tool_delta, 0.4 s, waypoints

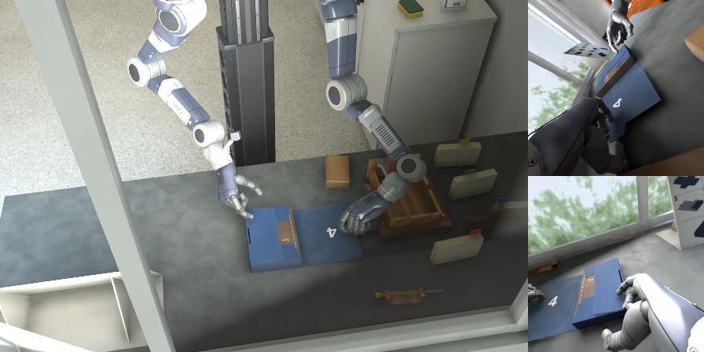R -57 1235 1015, 73 66 -17, -30 10 -95, 45, tips 14 6 121, 15 88 122, 6 44 75, -10 40 66, -21 39 60. L 222 1283 944, -12 95 -29, 94 21 28, 25, tips 16 -19 106, 16 -75 108, 6 -43 74, -10 -40 66, -21 -39 60. Base. Camera 1285, -2 74 67, 100 3 0

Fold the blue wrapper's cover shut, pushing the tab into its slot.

R495501504501499502503t500500500i497506500m500500500r499500500l500500500 L502490501492500502505t500504501i500498500m500500500r500500500l500500500 B500500500
